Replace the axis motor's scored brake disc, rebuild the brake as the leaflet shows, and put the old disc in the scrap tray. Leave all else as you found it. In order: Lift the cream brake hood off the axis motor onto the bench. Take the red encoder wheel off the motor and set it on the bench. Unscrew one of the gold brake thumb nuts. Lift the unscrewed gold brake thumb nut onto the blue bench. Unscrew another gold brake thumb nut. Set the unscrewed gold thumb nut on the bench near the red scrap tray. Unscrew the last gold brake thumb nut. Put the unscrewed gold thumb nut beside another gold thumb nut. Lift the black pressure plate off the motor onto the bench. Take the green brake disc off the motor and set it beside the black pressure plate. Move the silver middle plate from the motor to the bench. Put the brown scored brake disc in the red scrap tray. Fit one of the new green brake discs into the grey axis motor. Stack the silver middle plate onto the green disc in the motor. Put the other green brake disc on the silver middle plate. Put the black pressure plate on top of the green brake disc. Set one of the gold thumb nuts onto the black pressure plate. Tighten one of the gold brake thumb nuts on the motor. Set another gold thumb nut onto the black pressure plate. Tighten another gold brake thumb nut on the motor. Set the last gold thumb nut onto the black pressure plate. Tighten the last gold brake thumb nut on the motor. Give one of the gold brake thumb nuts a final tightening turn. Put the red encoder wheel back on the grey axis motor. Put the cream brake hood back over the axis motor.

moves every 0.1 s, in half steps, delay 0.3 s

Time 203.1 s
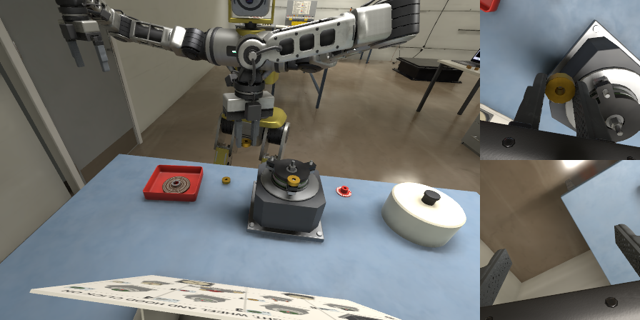C535 R382544438500600500590500457110e382521503 L507573375499600500593501537029e578505383

L611502495499418498500
L605508494499422498500
L576532496502444499500
L544554498502468499500
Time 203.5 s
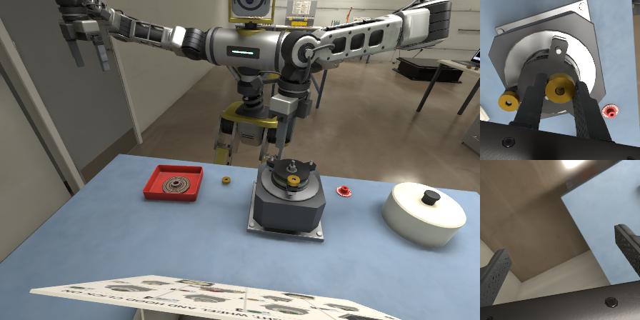C535 R382544438500600500590500457110e382521503 L531572373499600501553500585029e600508393

L519542497501486497500
hold
hold
L500500500
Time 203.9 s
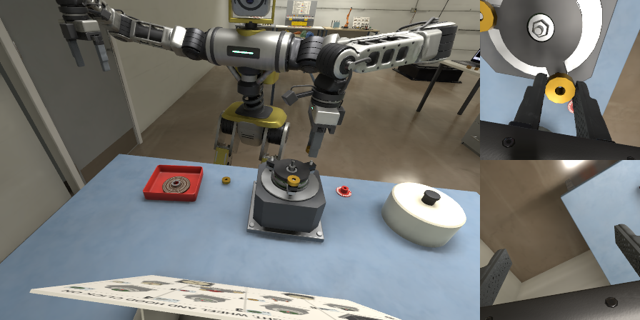C535 R382544438500600500590500457110e382521503 L548578372499600500514500599029e614517402

L500502500
L500508500
L500516500
L499520498
L499518498
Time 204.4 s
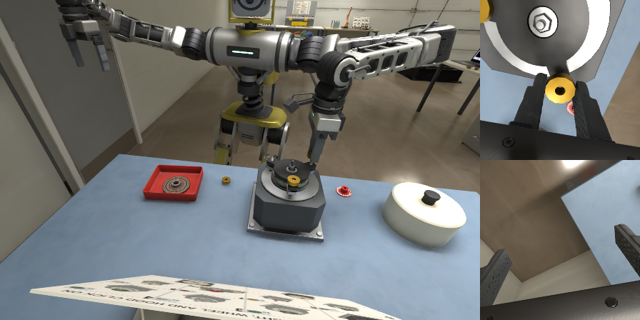C535 R382544438500600500590500457110e382521503 L549580372500600500512500599029e614517402

L500512500
hold
hold
L500504500498548501500
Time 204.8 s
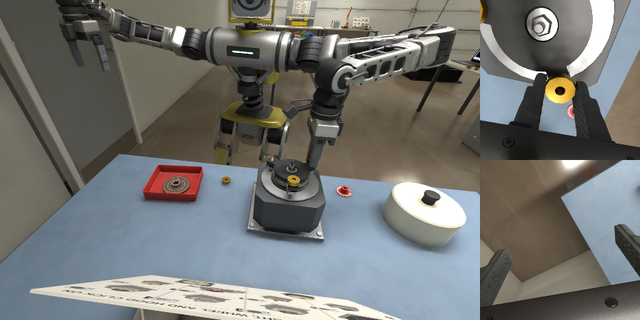C535 R382544438500600500590500457110e382521503 L549584372500600501512500599029e613518401

L500504500498598501500
L500504500500618500500
L498504501500622500500
L499504503500622500500e500502500
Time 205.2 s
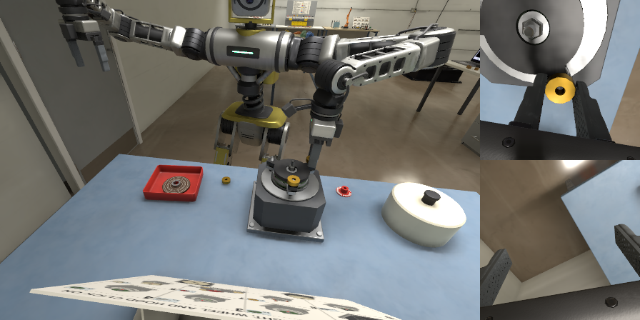C535 R382544438500600500590500457110e382521503 L549584372500600500535500594029e614519401

L499504503500620500500
L499504503500620500500
L501504502500622500500e500500500
L502504503500622500500
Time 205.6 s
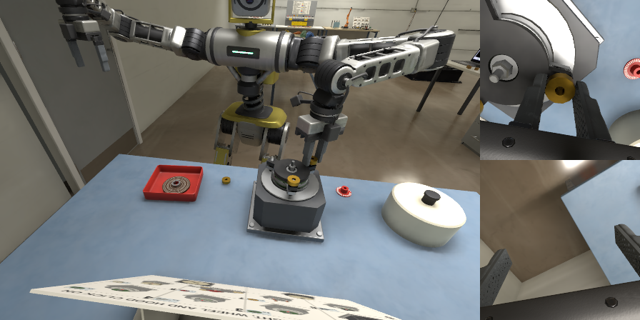C535 R382544438500600500590500457110e382521503 L548584372500600500595500531029e614520401

L502504503500620500500
L502504503500620500500
L502504503500622500500e501500502
L502504503500622500500
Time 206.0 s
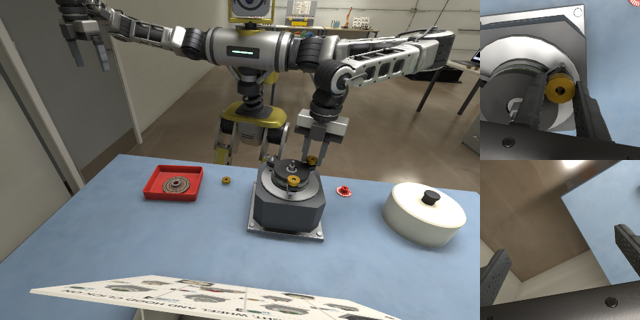C535 R381544438500600500590500457110e382521503 L548584372500600500589500455029e614520401

L504504502499620498500
L504504502499620498500e500502500
L504504502499620498500
L503504501499620498500
